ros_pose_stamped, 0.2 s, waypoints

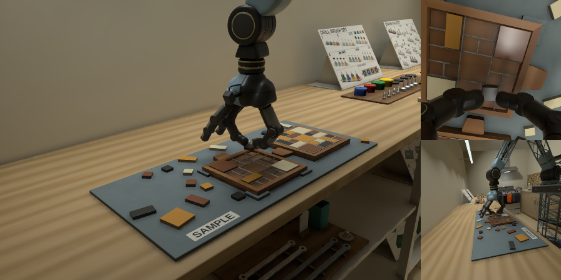R 723 12 63, 1 0 -100, 99 -14 1, 14, tips 0 -21 158, 30 116 164, 0 16 161, -30 116 164. Camera 378 738 376, 50 -79 -35, -85 -52 -3
pose: {position: {x: 0.7234, y: 0.0118, z: 0.0629}, orientation: {x: 0.754, y: 0.657, z: 0.005, w: 0.005}}
gripper: {position: 0.0142}
thumb: {thumb_x: 0.0000, thumb_y: -0.0211, thumb_z: 0.1581}
index: {index_x: 0.0303, index_y: 0.1161, index_z: 0.1637}
middle: {middle_x: 0.0000, middle_y: 0.0164, middle_z: 0.1606}
ring: {ring_x: -0.0303, ring_y: 0.1156, ring_z: 0.1643}

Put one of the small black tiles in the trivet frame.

pose: {position: {x: 0.7001, y: -0.0176, z: 0.0527}, orientation: {x: 0.790, y: 0.613, z: 0.001, w: 0.001}}
gripper: {position: 0.0000}
thumb: {thumb_x: 0.0000, thumb_y: -0.0192, thumb_z: 0.1573}
index: {index_x: 0.0303, index_y: 0.1160, index_z: 0.1639}
middle: {middle_x: 0.0000, middle_y: 0.0134, middle_z: 0.1594}
ring: {ring_x: -0.0303, ring_y: 0.1156, ring_z: 0.1644}
